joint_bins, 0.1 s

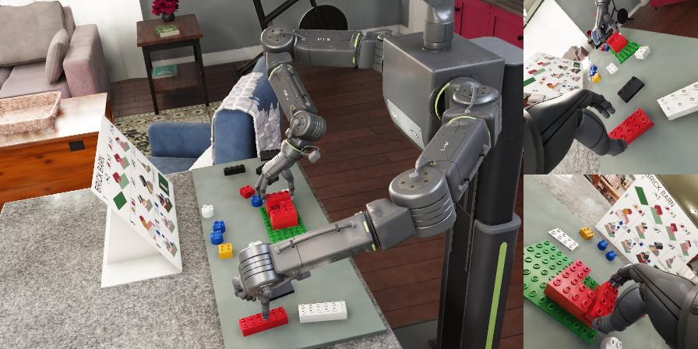R joints 98 31 -121 127 40 -74 111, 442 -75 68, 0 0 -100, 100 -1 0, 58, tips 13 4 105, 20 75 105, 5 75 105, -9 36 47, -18 35 43. L joints 83 50 -101 59 134 -68 -89, 569 314 66, 0 -1 -100, -10 100 -1, 45, tips 12 -11 104, 20 -68 105, 5 -69 105, -8 -34 55, -18 -33 50. Torso joints 813. Base. Camera 670 1156 853, -13 -86 -50, -97 21 -9

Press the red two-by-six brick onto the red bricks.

128 128 128 128 128 128 128 137 128 127 129 128 128 128 127 129 128 128 128 128 128 128 128 128 128 128 128 128 128 128 144 128 128 128 128 128 128 128 128 128 128 128 128 128 128 128 128 128 128 128
